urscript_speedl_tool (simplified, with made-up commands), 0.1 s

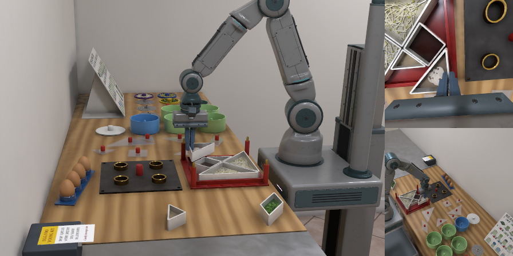R 1 537 1521, 0 100 0, -99 0 -15, 3. Base. Camera 609, 1 30 96, 100 -2 0

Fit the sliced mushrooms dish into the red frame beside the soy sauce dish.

speedl(in_tool([0.002, 0.000, 0.021, 0.00, 0.00, 0.00]), a=5)
rq_move(254)
set_base([0.000, 0.000, 0.00])
